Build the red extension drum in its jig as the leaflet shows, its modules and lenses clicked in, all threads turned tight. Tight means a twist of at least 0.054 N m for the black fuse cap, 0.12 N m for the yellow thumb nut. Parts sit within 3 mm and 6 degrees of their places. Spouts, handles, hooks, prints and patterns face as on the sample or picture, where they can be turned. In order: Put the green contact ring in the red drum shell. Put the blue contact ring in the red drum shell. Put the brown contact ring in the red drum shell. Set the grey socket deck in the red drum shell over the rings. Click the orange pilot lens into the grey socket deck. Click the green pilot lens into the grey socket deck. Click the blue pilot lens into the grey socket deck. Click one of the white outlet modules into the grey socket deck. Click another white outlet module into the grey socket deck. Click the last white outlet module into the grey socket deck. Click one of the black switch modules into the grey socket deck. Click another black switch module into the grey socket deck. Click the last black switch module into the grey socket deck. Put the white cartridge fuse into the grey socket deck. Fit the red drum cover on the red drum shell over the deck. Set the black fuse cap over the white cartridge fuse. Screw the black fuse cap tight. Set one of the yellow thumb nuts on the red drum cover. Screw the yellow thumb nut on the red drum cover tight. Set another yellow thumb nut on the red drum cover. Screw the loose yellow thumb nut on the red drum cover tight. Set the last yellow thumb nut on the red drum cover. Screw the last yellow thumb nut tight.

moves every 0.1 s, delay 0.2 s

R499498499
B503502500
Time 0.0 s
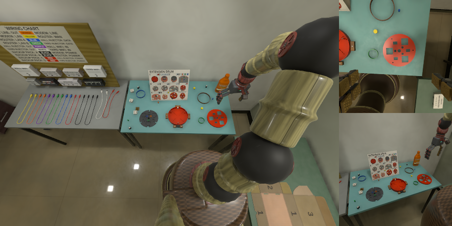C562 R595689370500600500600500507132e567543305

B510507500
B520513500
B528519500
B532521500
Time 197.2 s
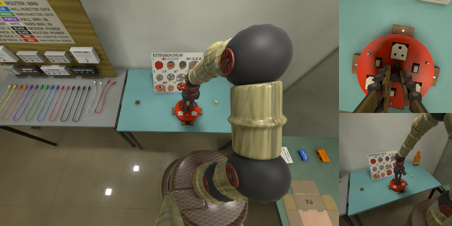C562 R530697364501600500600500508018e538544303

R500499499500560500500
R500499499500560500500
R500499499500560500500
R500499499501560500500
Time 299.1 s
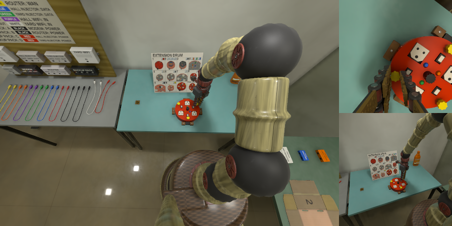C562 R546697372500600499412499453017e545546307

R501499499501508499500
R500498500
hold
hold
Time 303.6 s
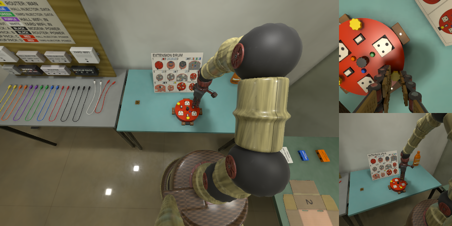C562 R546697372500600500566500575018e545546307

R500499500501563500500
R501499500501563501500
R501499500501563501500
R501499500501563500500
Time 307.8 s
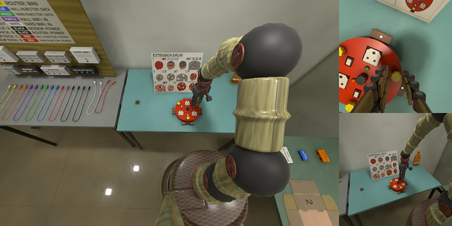C562 R546697372500600500580500560028e545546307

R500498499500440500500
R501498499500440500500
R501499499500440500500
R501499499500441500500
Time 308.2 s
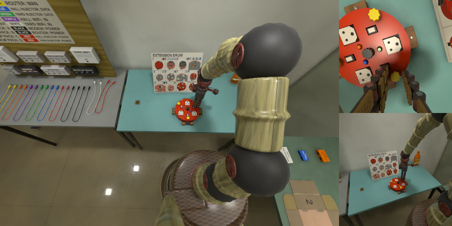C562 R546697372500600500520500598028e545546307

R500499499500441500500
R500498499500444500481
R500498499500460500500
hold
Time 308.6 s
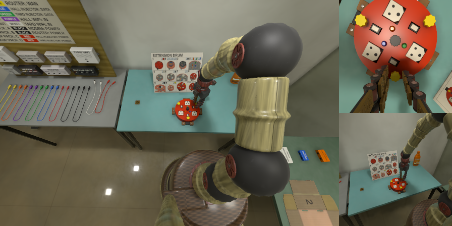C562 R546697372500600500441500581028e545546307

R501499499500516500500
R501499499500545500500
R501499499500560500500
R500499500500563500500
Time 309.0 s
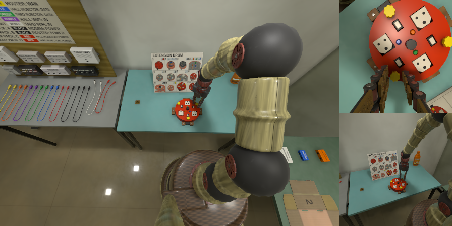C562 R546697372500600500422500562027e545546307

R500499499500563500500
R500499499501563500500
R500499499501562500500
R500499499500562500500
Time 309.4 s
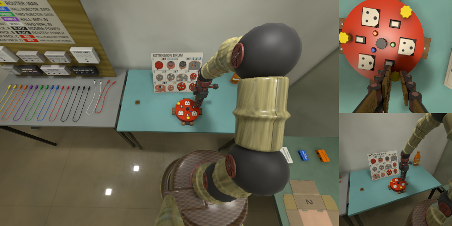C562 R546697372500600500496500600018e545546307

R501499499500563501500
R501499499501563501500
R500499499501563501500
R500499499500563500500
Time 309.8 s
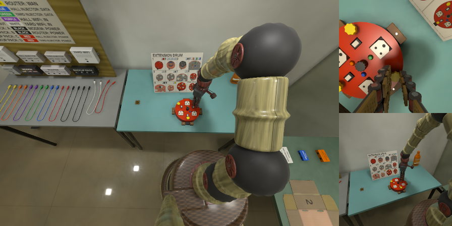C562 R546697372501600500574500567017e545546307

R500499499500563500500
R500499499501563501500
R500499499501563501500
R500499499501563500500
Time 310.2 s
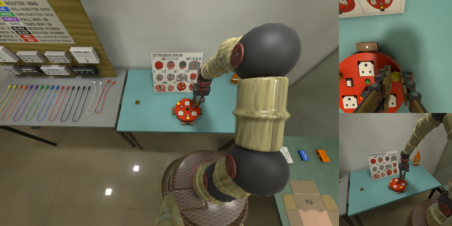C562 R546697372500600500599499486017e545546307

R500499499501563501500
R500499499501563501500
R501499500501563501500
R501499500501563501500
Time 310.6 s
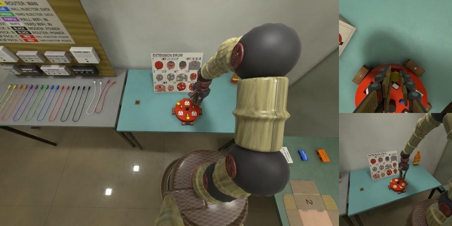C562 R546697372501600500543500409017e545546307

R501499500501563500500
R500499500501563500500
R501499500502563500500
R501499500502561500510
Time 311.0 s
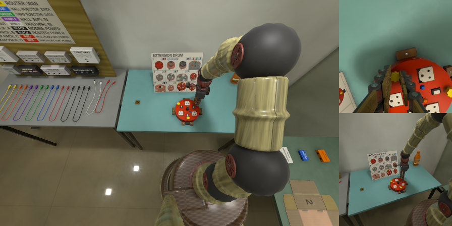C562 R546697372500600499468499405017e545546307

R501499500501550500500
R501499500501537500500
R501499500501521499500
hold
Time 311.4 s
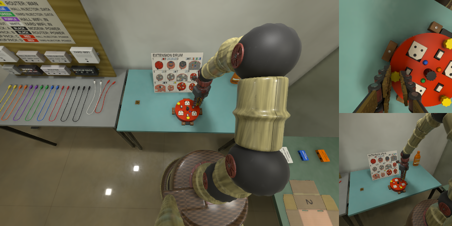C562 R546697372500600499409499459017e545546307

hold
hold
hold
hold
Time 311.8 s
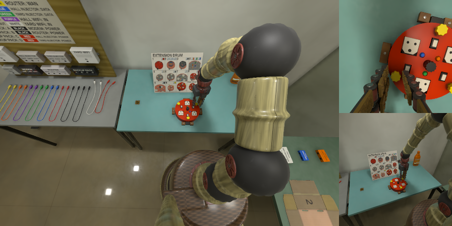C562 R546697372501600500403500477027e545546307

R500498499500501500500
R500498499500498500500
R500498499500478500500
R501499499500456500500
R501499499500443500500
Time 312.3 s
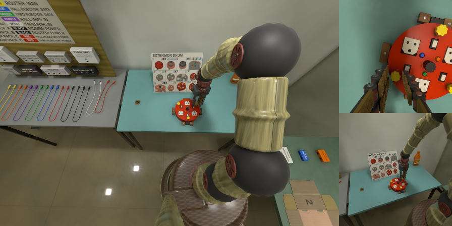C562 R546697372501600500404501474027e545546307

R501499499500440500500
R500498499500440500500
R500498499499440500500
R501498499499440500500
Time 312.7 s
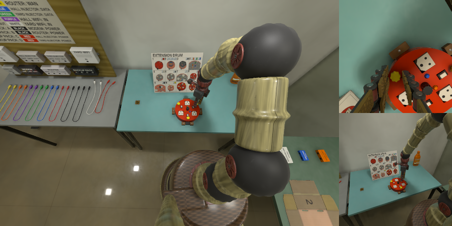C562 R546697372501600500450501413027e545546307

R501499499500440500500
R501499499500440500500
R500499499500440500500
R500498500499440500500
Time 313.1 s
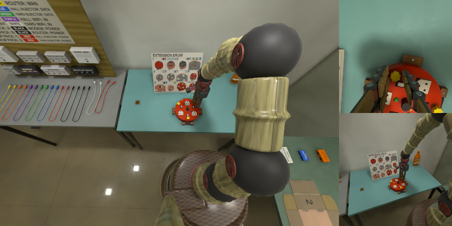C562 R546697372500600500531500405027e545546307

R501498499500440500500
R501498499500440500500
R501499499500440500500
R500499500500440499500
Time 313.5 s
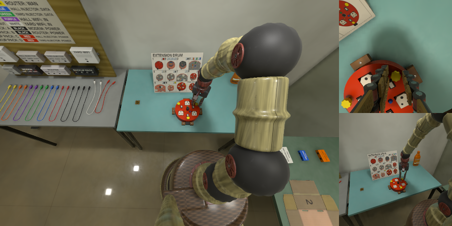C562 R546697372500600500592500460027e545546307

R501499499500440499500
R501498499500440500500
R501498499499441500500
R500499499499441500500
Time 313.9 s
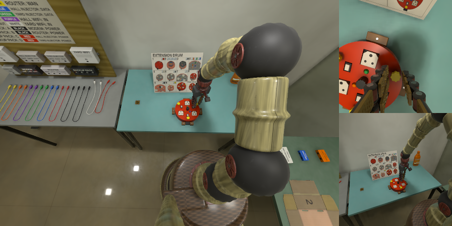C562 R546697372500600500591499541027e545546307

R500499499500440500500
R500498499500440500500
R501498499500440500500
R501499499500440500500
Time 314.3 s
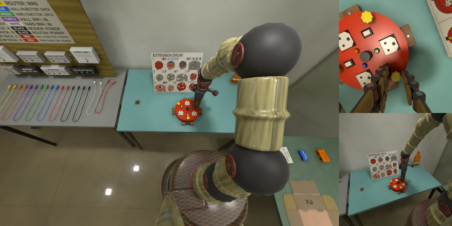C562 R546697372500600500530500595027e545546307

R501499500500440500500
R500498499500440500500
R500498499500443500482
R500498499500460500500
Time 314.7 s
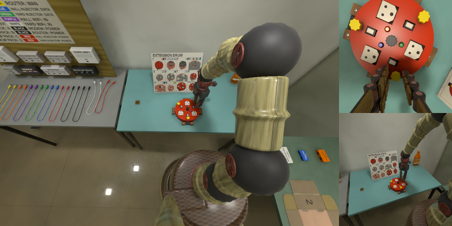C562 R546697372500600500450500586027e545546307

hold
R501499499501517500500
R501499499501545500500
R501499499500560500500
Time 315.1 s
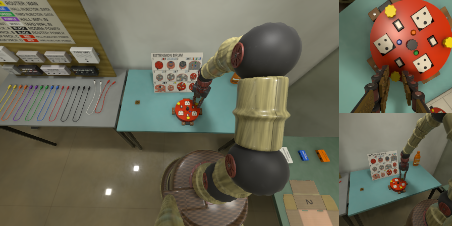C562 R546697372500600500417500556022e545546307

R501499499500563500500
R500499499500563500500
R500499499501563501500
R500499499501563501500
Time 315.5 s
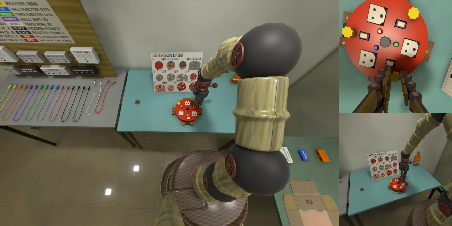C562 R546697372501600500485500599018e545546307

R501499499501563500500
R501499499500563500500
R500499499501562500500
R500499499501562500500
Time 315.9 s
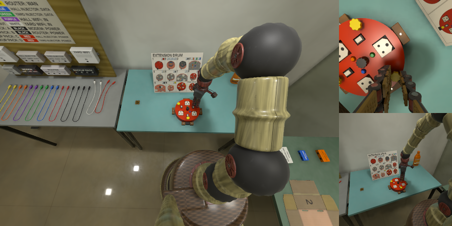C562 R546697372501600500566500575017e545546307

R500499499501563501500
R501499499501563500500
R501499499501563500500
R500499500501563500500
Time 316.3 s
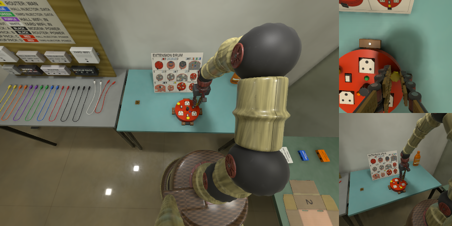C562 R546697372500600500600500497017e545546307

R500499500501563500500
R500499500501563500500
R501499499501563500500
R501499500501563500500
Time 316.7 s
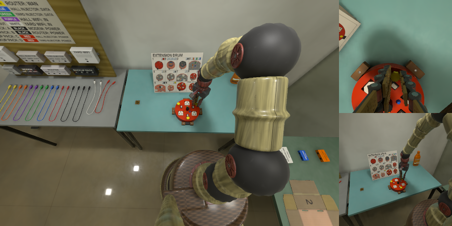C562 R546697372500600500561499421017e545546307

R501499500501563500500
R501499500501563500500
R501499500501563500500
R501499500501563500500
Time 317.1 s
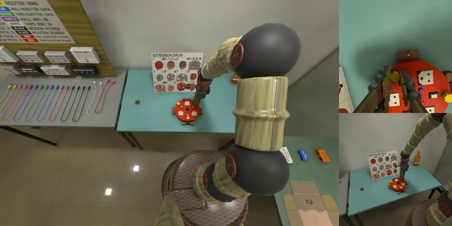C562 R546697372500600499468499405017e545546307

R501499500501561500500
R501499499501550499500
R501499499501537499500
R501499499501521499500
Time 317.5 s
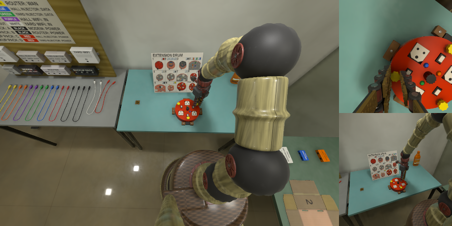C562 R546697372500600499412499453017e546546307

hold
hold
R501499499500500500500
hold
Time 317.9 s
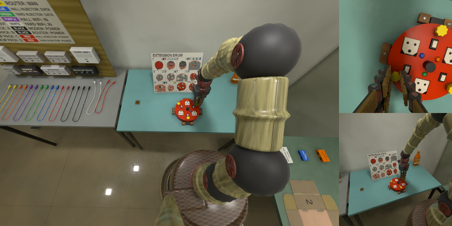C562 R546697372500600500403500476017e545546307

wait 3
R500499499500500500511
R500498499500496500500
R500499499500479500500
R500499499500461500500
R500498499500450500500
R500498500500451500491
R500498500500465500484
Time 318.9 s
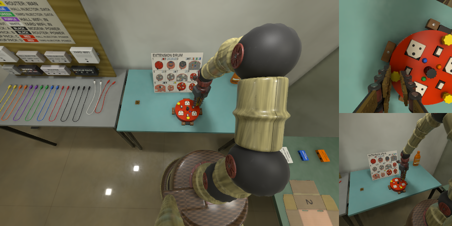C562 R546697372500600500413500452019e545546307

R501499499500481500500
hold
R501498499500502500500
R500498500500521500500
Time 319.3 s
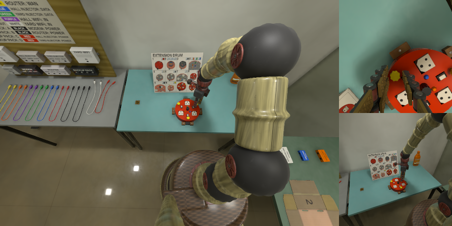C562 R546697372500600500447500415028e545546307

R500499500501538500500
R500499500501531500500
R501499499500514500500
hold
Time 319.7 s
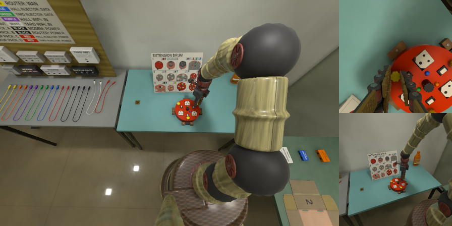C562 R546697372500600500428500431018e545546307

hold
hold
R500498499500514500500
R500498499500525500500
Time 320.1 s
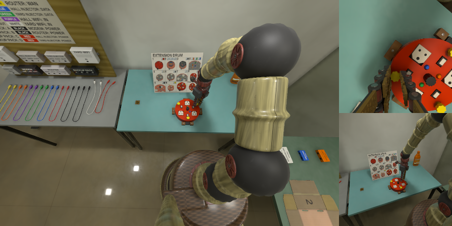C562 R546697372500600500420500440017e545546307

R500498499500521500500
hold
hold
hold
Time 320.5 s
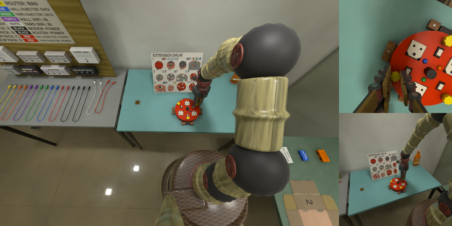C562 R546697372500600500409500459017e545546307

R500498499500501500511
hold
hold
hold
R501498500
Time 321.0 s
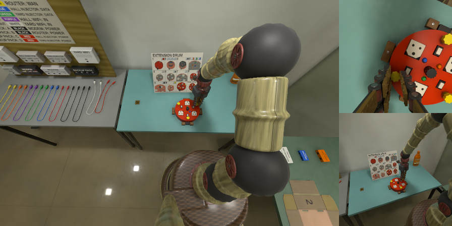C562 R546697372500600500408500461019e545546307

hold
R501496500
R500492499
R500482499
